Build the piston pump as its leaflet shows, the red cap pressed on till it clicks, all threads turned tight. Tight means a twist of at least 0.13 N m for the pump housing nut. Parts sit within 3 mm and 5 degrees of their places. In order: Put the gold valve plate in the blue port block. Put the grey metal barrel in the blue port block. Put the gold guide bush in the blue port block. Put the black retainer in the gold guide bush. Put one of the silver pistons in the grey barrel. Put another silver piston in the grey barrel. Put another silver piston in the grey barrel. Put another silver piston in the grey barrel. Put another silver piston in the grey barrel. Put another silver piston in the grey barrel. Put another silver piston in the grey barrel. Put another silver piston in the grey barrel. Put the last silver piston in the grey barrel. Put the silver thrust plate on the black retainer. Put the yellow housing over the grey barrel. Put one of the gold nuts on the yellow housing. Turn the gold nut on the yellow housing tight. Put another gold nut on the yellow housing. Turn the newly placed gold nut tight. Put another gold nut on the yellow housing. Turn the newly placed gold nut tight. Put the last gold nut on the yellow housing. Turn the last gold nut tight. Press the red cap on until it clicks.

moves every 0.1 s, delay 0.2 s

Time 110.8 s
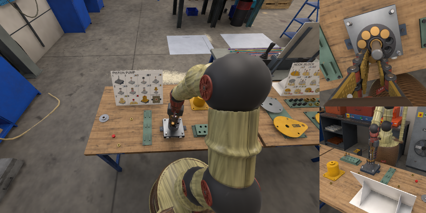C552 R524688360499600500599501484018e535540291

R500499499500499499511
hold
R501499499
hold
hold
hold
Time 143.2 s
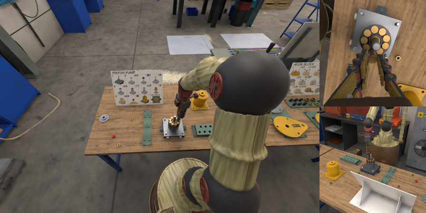C552 R535676367500600500464500593018e538538289

R500513499
R501514498
R501512499
R501508499
R501504499
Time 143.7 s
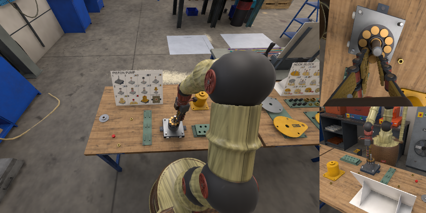C552 R535685367500600500464500593018e538540294

hold
hold
R500498499
hold
R500498499500500500511
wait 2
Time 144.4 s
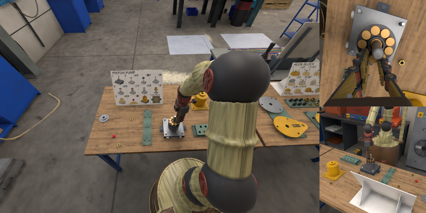C552 R535687367500600500464500593018e538541296

hold
hold
hold
hold
hold
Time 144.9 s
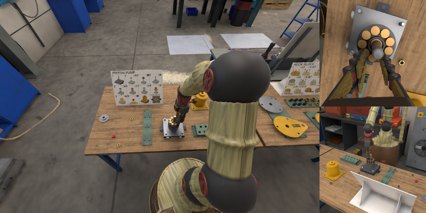C552 R535687367500600500464500593029e538541296

R500492499
R500484499500500500540
R500472499501500500540
R499464499500501500540
R490461501500504500540
R478466504500508500540
R461479507500511500539
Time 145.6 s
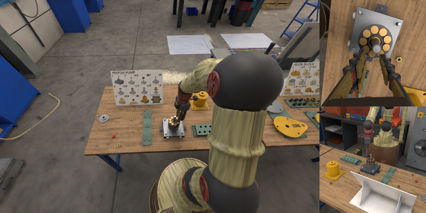C552 R535678367500600501465499594029e538538289

R449491509499512500500
R443502509499512500500
R442508510500511501500
R443512508500510501500
R444513508500510502500
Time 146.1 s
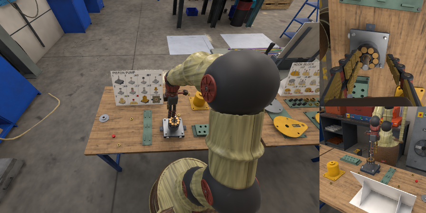C552 R518669370501600500480500598059e533537289

R445514509500510502500
R444514509500510501500
R444515509500509501500
R444515509501509501500
R445514509501509502500
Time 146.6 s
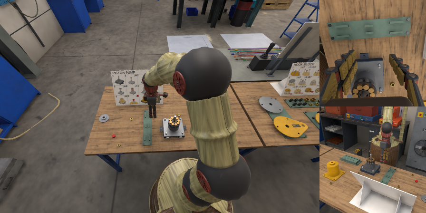C552 R490675375501600500498500600070e522542301

R445514509500510502500
R445514510500510502500
R444514510500509501500
R444514510501509501500
R444514510501509501500
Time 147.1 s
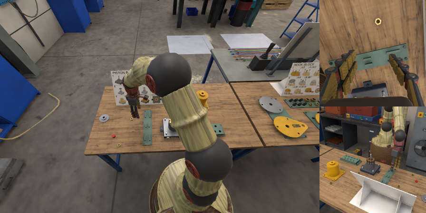C552 R462683379501600500514500599070e507551311

R445514510501510501500
R445514510500510502500
R445515509500510502500
R445514510501509502500
R445514510501509501500
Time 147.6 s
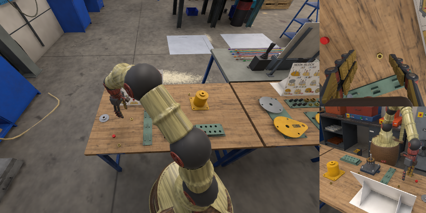C552 R434690384502600500530499595070e490564319

R444514510500509501500
R445514510500510501500
R448514510501509501500
R455512508501508502500
R464509506501506502500
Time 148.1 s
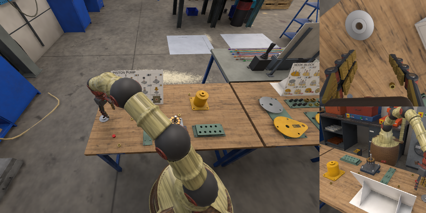C552 R403699389501600499547500588070e473583326

R476505504501504502500
R486503502501503501500
R495501501
R499499501
R501498500
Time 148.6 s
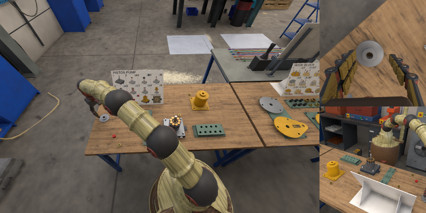C552 R387703392501600500556499583070e464598328

hold
hold
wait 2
R503498500
hold
hold
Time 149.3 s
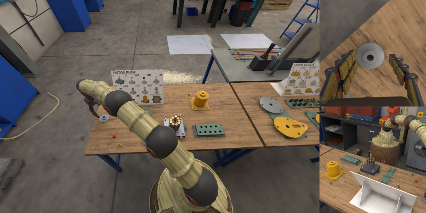C552 R386704392500600501556499583070e463599328

hold
R503502496499500500486
R505507493
R506515490
R506519489
R505520491
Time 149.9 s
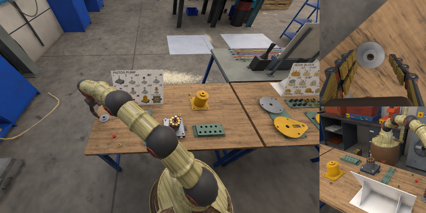C552 R386705391500600500556500583070e463599328

R503516496
R502510499
R502507500500500501476
R502503499
hold
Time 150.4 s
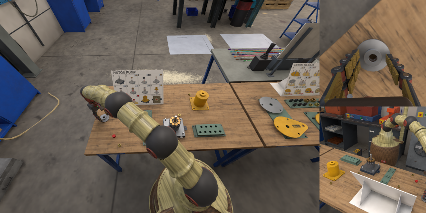C552 R388714389501600500556500583056e463601328

hold
hold
R501493499
R503488499
R512481498501500500490
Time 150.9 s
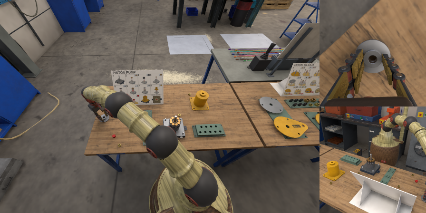C552 R388716389500600499556501583039e463601328

R525478496
R539474493
R548473492
R553474491
R554477491
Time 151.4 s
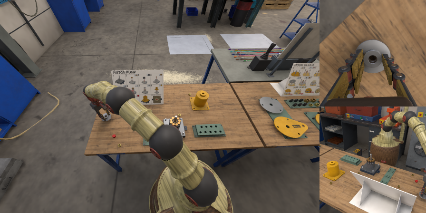C552 R394710387500600501556500583039e469590326

R554478491
R554478491
R555478490
R555478491
R555478491
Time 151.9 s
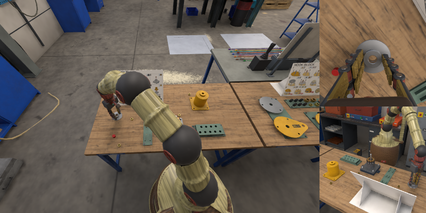C552 R419700384499600501556500583039e485570320

R555478491
R555478491
R555478491
R555478491
R555479491
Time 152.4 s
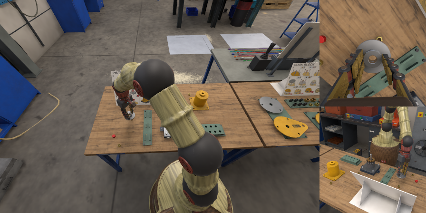C552 R446690379499600500556500583039e501555313

R555478491
R555478492
R555478492
R555478492
R554478491
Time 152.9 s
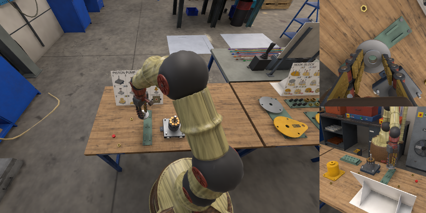C552 R475680375499600500556500583039e517545303

R555478491
R555479492
R555480492
R555482492
R553486492
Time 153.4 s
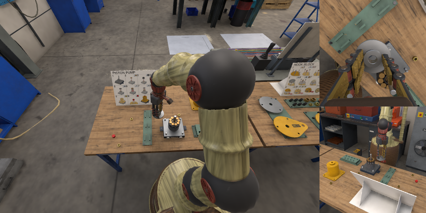C552 R502670370499600500556500583039e530538291

R546492494
R536499495
R523504497
R511506498
R504504499
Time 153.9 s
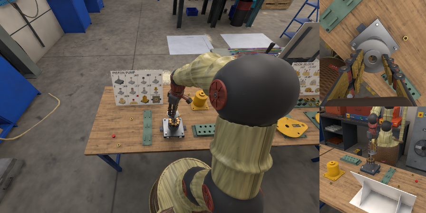C552 R525666367499600500556500583039e537536283

hold
hold
hold
hold
hold
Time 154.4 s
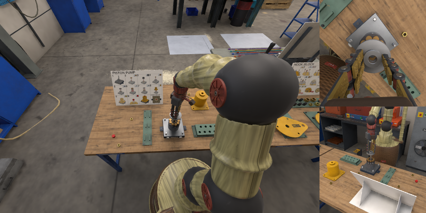C552 R528669367500600500556500583039e537536284

R499497500
hold
hold
hold
R501501498
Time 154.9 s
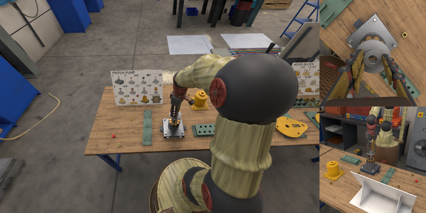C552 R527668367500600500556500583039e537536284

R501505498
R501508498
R501509499
R501515499
R501522499
R501525499
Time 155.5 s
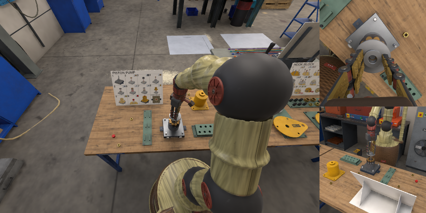C552 R528672367500600500556500583039e537537286

R501522499
R501515499
R501509499
hold
hold
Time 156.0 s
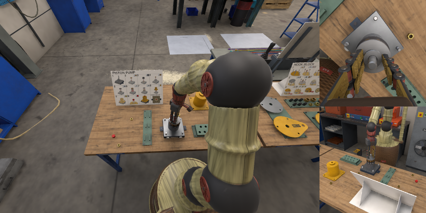C552 R528684366500600500556500583039e536540293

hold
R501499499500500500511
hold
hold
hold
hold
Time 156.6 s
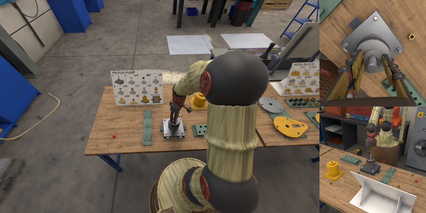C552 R528685366500600500556500583039e536541294

hold
hold
hold
hold
R500492499500500500540
R501484499500501500540
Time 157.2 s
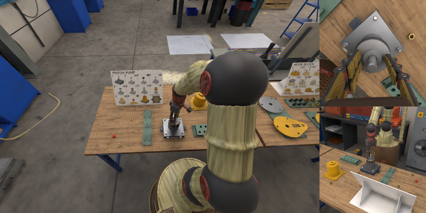C552 R528685367500600500556500583050e536541294

R505472504501504500540
R511465509500509500540
R521466521500512500540
R531474531500513500540
R538485538500513500540
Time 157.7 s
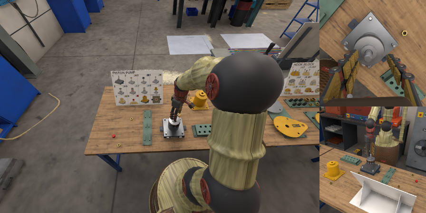C552 R530674369500600500562500578066e537538290

R541492540500513500540
R541498539500512500540
R541500539500511499535
R541502539500511499500
R540503539501511499500
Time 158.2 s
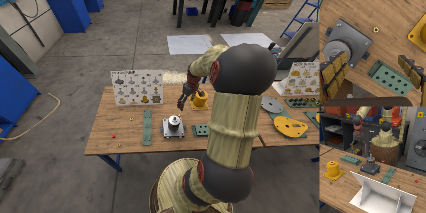C552 R549669388499600500578501563109e542540299

R540505539501511499500
R540505539501511499500
R540506539501511499500
R539507538501510499500
R538507537501510499500
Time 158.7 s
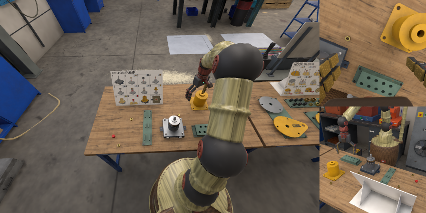C552 R569671408499600499588502547131e551548317

R536507535501510499500
R531506530501509499500
R525505524501507499500
R516503516501505499500
R510501509
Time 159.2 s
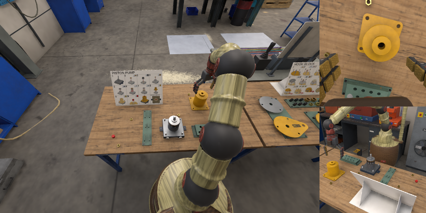C552 R586675425499600499595502531131e560561332

R504499503501501499500
hold
hold
hold
hold
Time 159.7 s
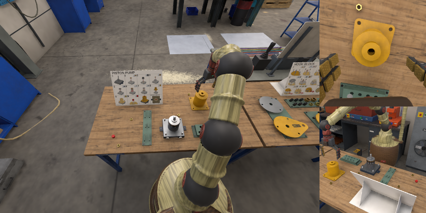C552 R590676429500600500596501528131e563565336

hold
hold
R499498498
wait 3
R498503499
R497510500
R497520500
R497525500
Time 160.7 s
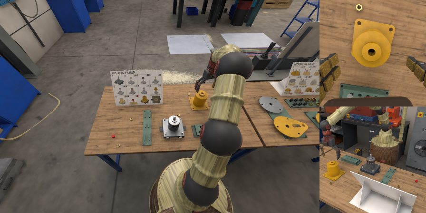C552 R590677429500600500596500528131e563565336

R498525498
R499521498
R500518498
R499518498
R499519498
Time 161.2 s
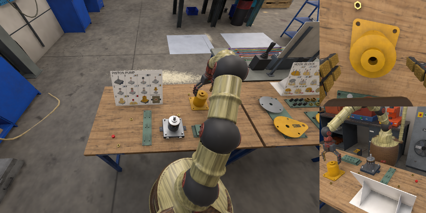C552 R589688429500600499596500528131e563570340

R499518499501500500460
R500515499501500500460
R500510499500500499460
R500504498
R499500498500500500461
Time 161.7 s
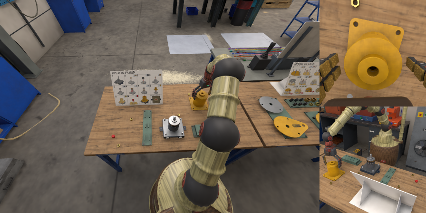C552 R589699429500600500596500528129e564574342

hold
hold
hold
hold
hold
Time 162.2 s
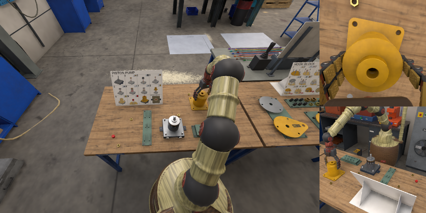C552 R589700429500600500596500528102e564575343

R499495499
R499491498
R497485496
R494477494
R490468489
R485460484
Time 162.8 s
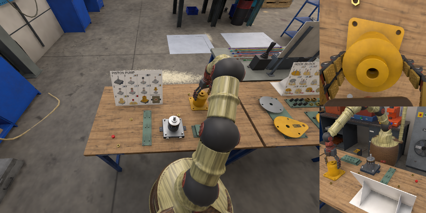C553 R588698428500600499596500528102e563574341

R480455479
R476452477
R474452474
R473452472
R472452471
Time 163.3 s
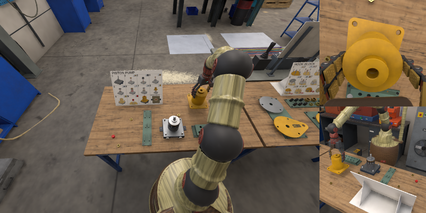C552 R579680419500600500596500528102e558560331

R471453470
R469456468
R467460466
R464466463
R462471461
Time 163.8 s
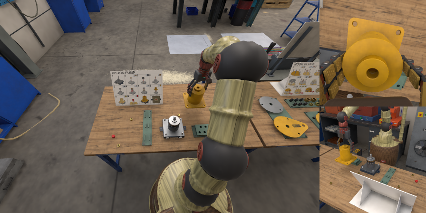C552 R565660405500600500596500528102e549546313

R461477460
R460483459
R459490458
R459495458
R462498461
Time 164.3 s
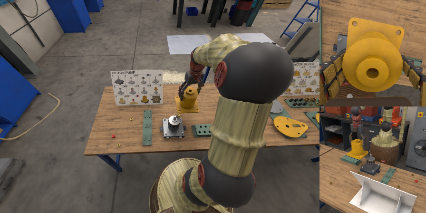C552 R549650388501600501596499528102e542536293

R467500466
R473501472
R479501478
R486499485
R492497491
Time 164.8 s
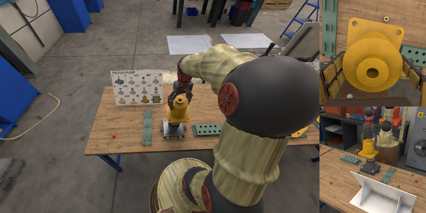C552 R532651371501600500596499528102e538533278

R496496495
hold
hold
hold
hold
hold
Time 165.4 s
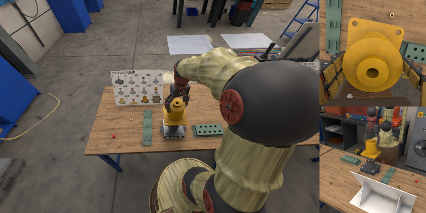C552 R527653366500600500596500528102e538533275

R502495500
hold
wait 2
R500498498
R500501497
R500505498
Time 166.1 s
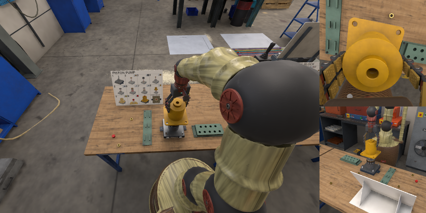C552 R527653367500600500596500528102e538533275

R501507499
R501511499
R501516498
R500518498
R500517498
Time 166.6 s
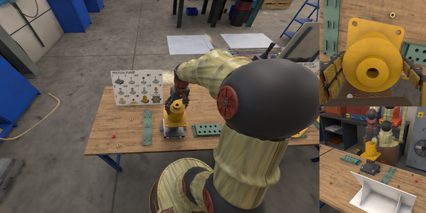C552 R527659366500600500596500528102e538534277

R500514499
R501513499
R501514499
R501518498
R501522498
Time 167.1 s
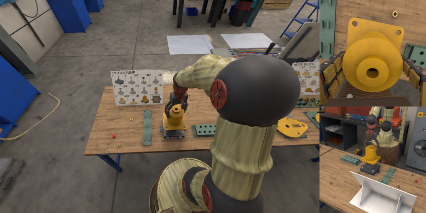C552 R527669366500600500596500528102e537536283

R500524499
R500521499
R500517499
R501512499
R501510498
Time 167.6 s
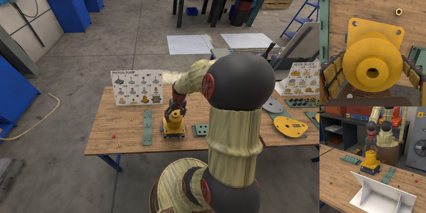C552 R527682366500600500596500528102e536540291

R501509498
R500509499
R500507499
R500505499
hold
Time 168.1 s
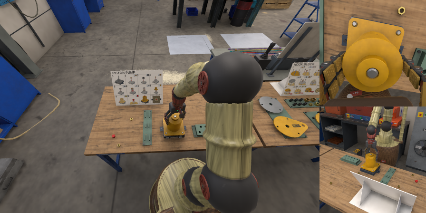C552 R527690366500600500596500528102e536542296

hold
hold
R500499499500500500510
R500499499500500500509
hold
hold
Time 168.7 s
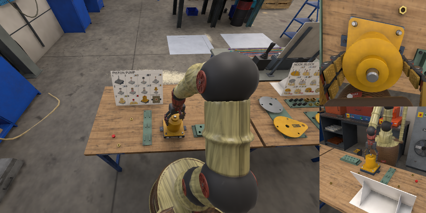C552 R527692366500600500596500528102e536543298

hold
R501499498
hold
hold
hold
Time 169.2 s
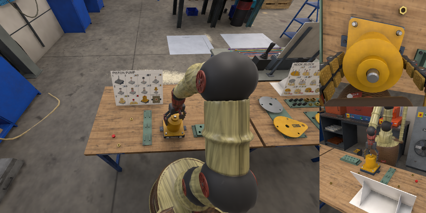C552 R527692366500600500596500528111e536543298

R500493499
R500486499
R501477500
R501472499
R501469499500501500500
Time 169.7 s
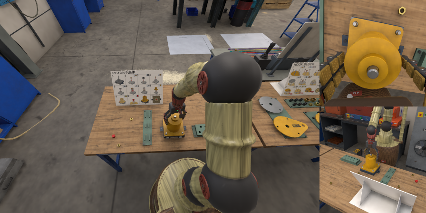C552 R527689366500600500596500528111e536542297

R499471500
R495479507499504500500
R491488516498506499500
R490500523498508499500
R494510527498509500460
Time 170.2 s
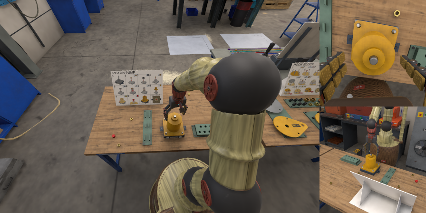C552 R527676368500600500597500526111e536538290

R504520530498511500460
R515528532497512500460
R523534532497513500500
R527536531498513500460
R528535528499512500460
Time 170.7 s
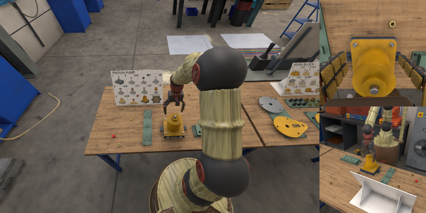C552 R527685383501600494600500507103e535545307

R527532525499511500460
R524527521499510500463
R519522517499508500500
R513514511500505500500
R508508505501503499500
